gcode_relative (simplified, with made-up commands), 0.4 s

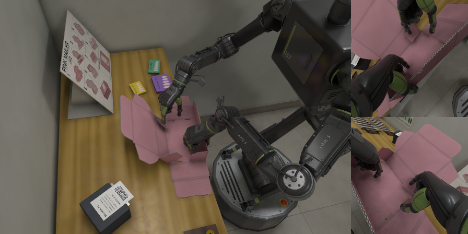R 505 -83 805, 0 25 -97, 89 43 11, 44, tips 15 7 125, 15 87 126, 6 43 75, -10 40 66, -22 39 60. L 435 52 781, -10 4 -99, -94 32 11, 39, tips 15 -10 125, 15 -86 125, 6 -44 72, -10 -40 64, -21 -39 58. Base. Camera 688 620 1680, -17 -62 -77, -97 23 4

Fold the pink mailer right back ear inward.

T1 G91 G1 X-2.4 Y-5.0 Z5.2 A0.0 B0.0 C0.0 S43.6
T1 M100 (index) 0.2 0.0 -0.9
T2 G91 G1 X0.0 Y0.0 Z0.0 A0.0 B0.0 C0.0 S37.4
